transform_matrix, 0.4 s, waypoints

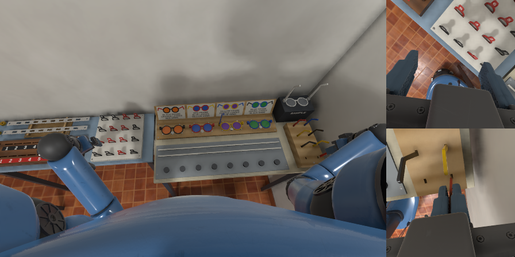R 332 -628 131, 14 0 -99, 1 -100 1, 8. L 369 399 211, 32 20 -93, 53 -85 0, 94. Base. Camera 95 -4 856, 47 -3 -88, -6 -100 0
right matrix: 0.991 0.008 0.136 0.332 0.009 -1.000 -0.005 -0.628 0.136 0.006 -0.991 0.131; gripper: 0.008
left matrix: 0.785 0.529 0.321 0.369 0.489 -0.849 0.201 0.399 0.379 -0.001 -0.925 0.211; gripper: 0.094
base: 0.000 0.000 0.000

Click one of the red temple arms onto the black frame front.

right matrix: 0.992 0.007 0.127 0.342 0.007 -1.000 0.000 -0.484 0.127 0.001 -0.992 0.133; gripper: 0.000
